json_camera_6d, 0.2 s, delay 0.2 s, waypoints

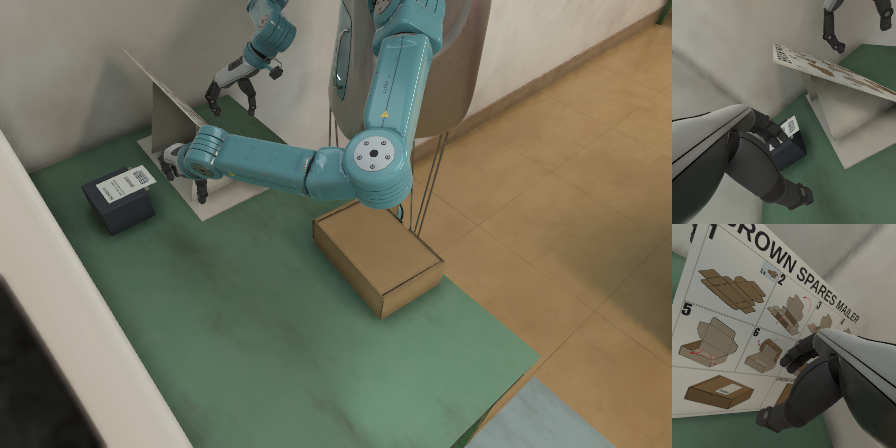R -247 -275 1172, -7 68 73, -100 0 -10, 65, tips 15 7 125, 21 87 125, 4 87 126. L -300 -79 980, -16 57 81, 73 62 -29, 69, tips 15 -5 125, 21 -89 126, 4 -89 126. Base. Camera 849, 2 -67 -74
{"right": {"position": [-0.247, -0.275, 1.172], "rotation": [0.064, 0.738, -0.672, -0.995, -0.001, -0.096], "gripper": 0.065, "thumb": [0.015, 0.007, 0.125], "index": [0.021, 0.087, 0.125], "middle": [0.004, 0.087, 0.126]}, "left": {"position": [-0.300, -0.079, 0.980], "rotation": [0.665, -0.543, 0.513, 0.729, 0.621, -0.288], "gripper": 0.069, "thumb": [0.015, -0.005, 0.125], "index": [0.021, -0.089, 0.126], "middle": [0.004, -0.089, 0.126]}, "base": [0.000, 0.000, 0.000]}

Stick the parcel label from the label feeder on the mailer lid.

{"right": {"position": [-0.246, -0.275, 1.172], "rotation": [0.064, 0.738, -0.672, -0.995, -0.001, -0.096], "gripper": 0.065, "thumb": [0.015, 0.007, 0.125], "index": [0.021, 0.087, 0.125], "middle": [0.004, 0.088, 0.126]}, "left": {"position": [-0.300, -0.087, 1.001], "rotation": [0.503, -0.609, 0.613, 0.731, 0.679, 0.075], "gripper": 0.038, "thumb": [0.015, -0.019, 0.125], "index": [0.021, -0.070, 0.126], "middle": [0.004, -0.069, 0.126]}, "base": [0.000, 0.000, -0.001]}
